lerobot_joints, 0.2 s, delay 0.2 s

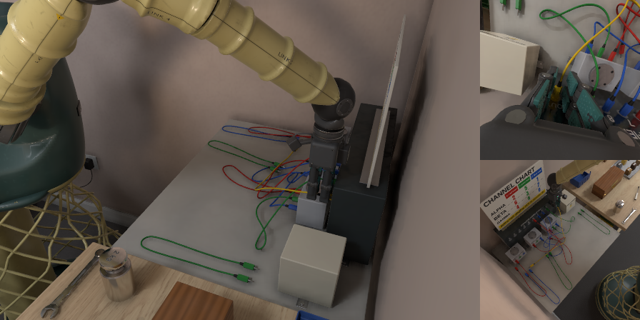R joints 143 34 5 93 -38 -53 44, 761 -485 162, 0 0 -100, 60 80 0, 20. Torso joints 636. Base. Camera 401 -1113 709, 21 81 -55, 97 -26 0
{"j1.pos": 143.1, "j2.pos": 34.3, "j3.pos": 4.7, "j4.pos": 93.2, "j5.pos": -38.5, "j6.pos": -53.1, "j7.pos": 44.0, "grip.pos": 18, "t1.pos": 636.3, "forward.pos": 0.0, "left.pos": 0.0, "turn_left.pos": 0.0}

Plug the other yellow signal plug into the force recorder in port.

{"j1.pos": 144.8, "j2.pos": 33.7, "j3.pos": 6.3, "j4.pos": 93.0, "j5.pos": -38.8, "j6.pos": -55.7, "j7.pos": 43.9, "grip.pos": 18, "t1.pos": 637.0, "forward.pos": 0.1, "left.pos": 0.0, "turn_left.pos": 0.0}
